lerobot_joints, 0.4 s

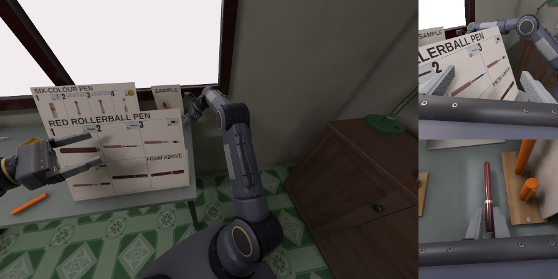R joints 2 51 -23 49 45 77 84, 675 -214 25, 25 66 -71, 93 -36 0, 16. L joints 0 2 -10 104 63 79 72, 420 123 242, 22 -96 -17, -98 -22 -1, 110. Torso joints 291. Base. Camera 44 -39 527, 62 -34 -71, -48 -88 0
{"right_j1.pos": 1.5, "right_j2.pos": 51.4, "right_j3.pos": -23.1, "right_j4.pos": 48.8, "right_j5.pos": 44.7, "right_j6.pos": 76.5, "right_j7.pos": 84.3, "right_grip.pos": 15, "left_j1.pos": 0.3, "left_j2.pos": 2.4, "left_j3.pos": -9.8, "left_j4.pos": 103.7, "left_j5.pos": 63.2, "left_j6.pos": 78.7, "left_j7.pos": 72.0, "left_grip.pos": 100, "t1.pos": 290.7, "forward.pos": 0.0, "left.pos": 0.0, "turn_left.pos": 0.0}

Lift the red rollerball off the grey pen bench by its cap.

{"right_j1.pos": -10.2, "right_j2.pos": 40.9, "right_j3.pos": -30.4, "right_j4.pos": 55.3, "right_j5.pos": 39.8, "right_j6.pos": 72.7, "right_j7.pos": 103.2, "right_grip.pos": 0, "left_j1.pos": 0.3, "left_j2.pos": 2.4, "left_j3.pos": -9.8, "left_j4.pos": 103.8, "left_j5.pos": 63.3, "left_j6.pos": 78.7, "left_j7.pos": 71.9, "left_grip.pos": 100, "t1.pos": 291.1, "forward.pos": 0.0, "left.pos": -0.2, "turn_left.pos": 0.0}
